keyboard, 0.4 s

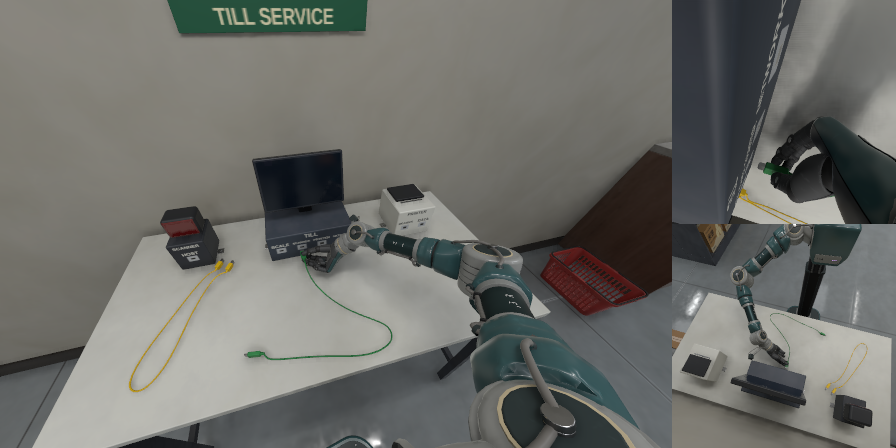R -104 598 491, -99 11 8, 10 99 -7, 5, tips 15 36 125, 24 55 126, 6 58 125, -10 43 56, -22 42 50. Base. Camera 647, 0 68 74, 100 0 0

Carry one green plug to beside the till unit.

> a1 r1 w6 x5
